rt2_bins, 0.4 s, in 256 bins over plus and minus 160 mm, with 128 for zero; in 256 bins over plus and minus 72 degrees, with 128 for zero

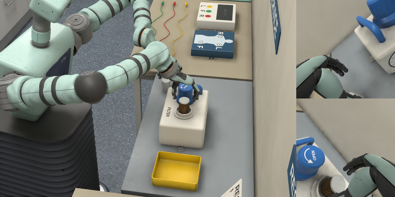R 597 58 175, 0 0 -100, 97 23 0, 56, tips 13 6 105, 18 74 106, 4 74 105. L 474 274 101, 0 0 -100, -92 -38 0, 57, tips 13 -5 105, 18 -74 105, 4 -75 105. Base. Camera 896 -1145 1091, -27 75 -60, 95 33 -2

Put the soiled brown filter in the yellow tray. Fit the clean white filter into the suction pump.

0 128 128 110 128 128 128 163 128 136 128 128 118 128 128 120 128 113 152 102 128 128 128 101 128 124 128 128 132 128 128 131 128 128 128 128
